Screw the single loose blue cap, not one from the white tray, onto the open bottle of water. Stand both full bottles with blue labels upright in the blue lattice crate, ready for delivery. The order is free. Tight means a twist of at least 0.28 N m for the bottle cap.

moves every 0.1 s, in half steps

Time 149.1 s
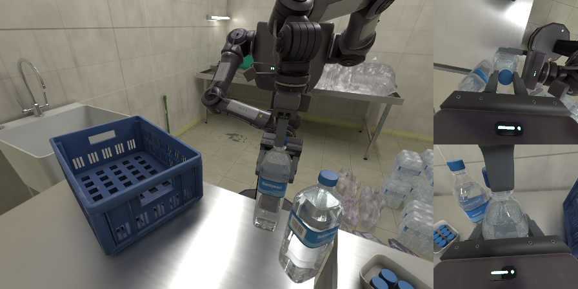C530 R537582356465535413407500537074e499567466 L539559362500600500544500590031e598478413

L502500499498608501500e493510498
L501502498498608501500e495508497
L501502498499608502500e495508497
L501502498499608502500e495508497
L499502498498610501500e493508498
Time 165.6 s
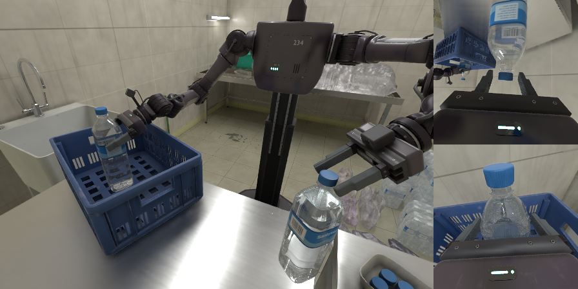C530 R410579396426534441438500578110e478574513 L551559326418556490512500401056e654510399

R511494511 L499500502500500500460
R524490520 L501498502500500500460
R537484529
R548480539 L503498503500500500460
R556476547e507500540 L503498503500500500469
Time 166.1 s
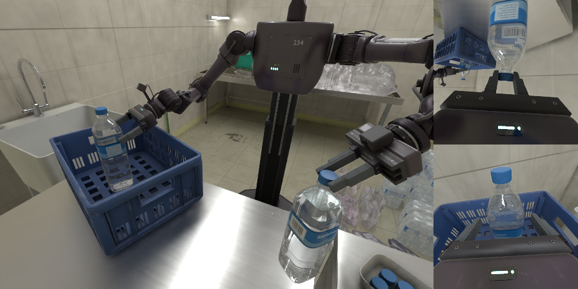C530 R419575403426534441438500578110e478574521 L550560326418556490512500401031e653510398

R559474548e507498540
R555478543
R542484532
R527488522
R514492513
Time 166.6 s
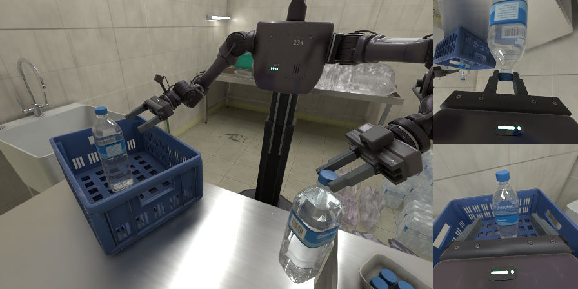C530 R430571412427534441438500578110e478572531 L550560326418556490512500401031e653510398

R506496507
R503498503
hold
hold
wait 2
R504498501
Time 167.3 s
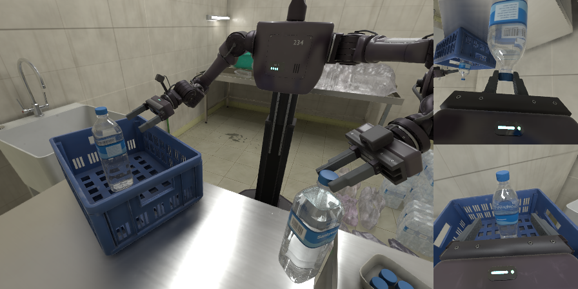C530 R430571412426534441438500578110e478572531 L550560326418556490512500401031e653510398

hold
hold
hold
L503492503
L503486503
L497474505
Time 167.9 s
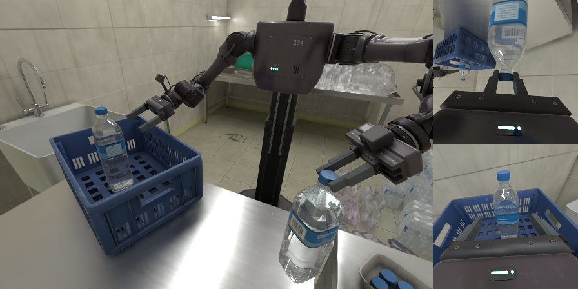C530 R431571412426534441438500578110e478572531 L550559326418556490512500401031e653509398

L492458508
R502496506 L478440518
L469430525
L455430533
L444432538499500504500
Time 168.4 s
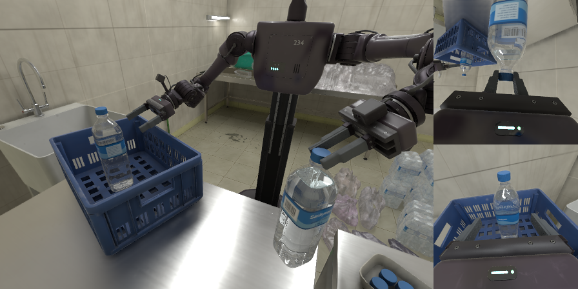C530 R431571412426534441438500578110e478572531 L544547330418557490512500401031e651504398

L433438543
L428438546
L424438549
L424436549
L427438551
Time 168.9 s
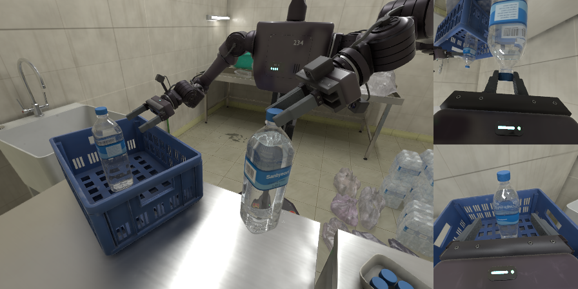C530 R431571412426534441438500578110e478572531 L523533342418556490512500401031e642498397

L426440549
L426440549
L426438549
L428438548
L428440548
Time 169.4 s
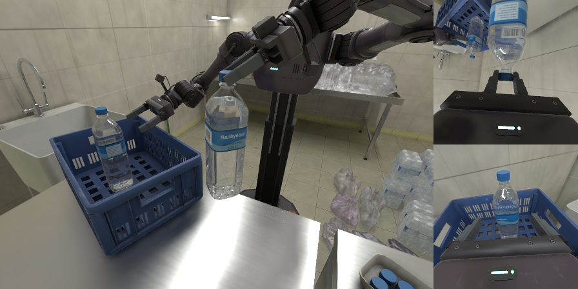C530 R430571412426534441438500578110e478572531 L501519354418556490512500401031e626491399

L428440548
L428444548
L428450548
L426458549
R505496503500500500500 L425468551
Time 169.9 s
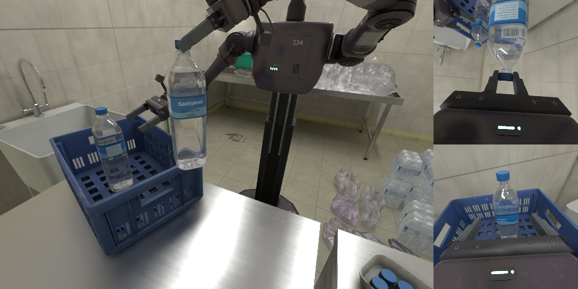C530 R430571412426534441438500578110e478572531 L479506367418556490512500401031e605484406

L423478552
L423490552
L428500548
L439518543
L454534535
